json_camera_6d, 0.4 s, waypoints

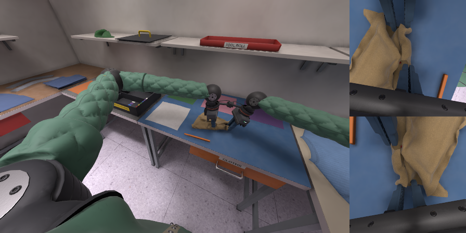R 328 65 704, -34 69 64, 11 -65 75, 17. L 231 50 694, 23 79 57, -38 61 -70, 2. Base. Camera 1292, 0 -76 -66
{"right": {"position": [0.328, 0.065, 0.704], "rotation": [-0.935, -0.324, -0.145, 0.109, -0.651, 0.751], "gripper": 0.017}, "left": {"position": [0.231, 0.050, 0.694], "rotation": [0.896, 0.055, -0.440, -0.380, 0.608, -0.697], "gripper": 0.002}, "base": [0.000, 0.000, 0.000]}

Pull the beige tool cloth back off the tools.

{"right": {"position": [0.314, 0.063, 0.704], "rotation": [-0.935, -0.323, -0.146, 0.109, -0.652, 0.750], "gripper": 0.017}, "left": {"position": [0.232, 0.050, 0.694], "rotation": [0.896, 0.054, -0.441, -0.380, 0.608, -0.697], "gripper": 0.000}, "base": [0.000, 0.000, 0.000]}
